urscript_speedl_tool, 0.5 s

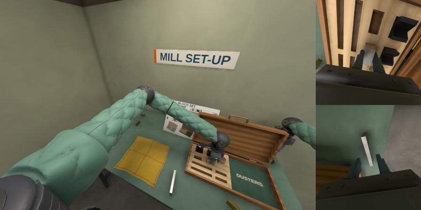R 814 671 461, -18 97 -19, 97 14 -22, 45. L 353 692 397, 0 100 0, 42 0 91, 25. Base. Head 22 32. Camera 1609, 0 54 84, 100 1 0

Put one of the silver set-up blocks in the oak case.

speedl(in_tool([0.000, 0.000, 0.000, 0.00, 0.00, 0.00]), a=5) # right
rq_move(152) # right
speedl(in_tool([-0.001, 0.002, 0.014, 0.00, 0.00, 0.00]), a=5) # left
rq_move(255) # left
set_base([0.000, 0.000, 0.000])
set_head([0.00, 0.00])
